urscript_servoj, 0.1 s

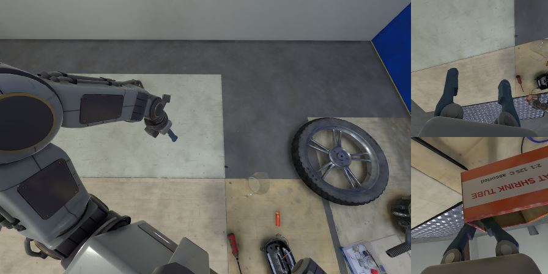R joints 40 25 1 80 0 4 -32, -89 -379 115, -58 -9 -81, 15 -99 0, 0. L joints 156 2 -10 127 -3 -28 -9, 324 269 503, 0 0 -100, 0 -100 0, 72. Torso joints 10. Base. Camera 208 28 1027, 31 18 -93, 50 -86 0
servoj([0.7003, 0.4439, 0.0157, 1.3876, -0.0084, 0.0777, -0.5591]) # right
rq_move(254) # right
servoj([2.7166, 0.0354, -0.1717, 2.2192, -0.0438, -0.4974, -0.1499]) # left
rq_move(0) # left
set_torso([0.010])
set_base([0.000, 0.000, 0.0000])

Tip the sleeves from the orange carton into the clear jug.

servoj([0.8095, 0.4917, -0.0036, 1.4868, -0.0382, 0.0627, -0.5690]) # right
servoj([2.7148, 0.0352, -0.1696, 2.2157, -0.0440, -0.4985, -0.1477]) # left
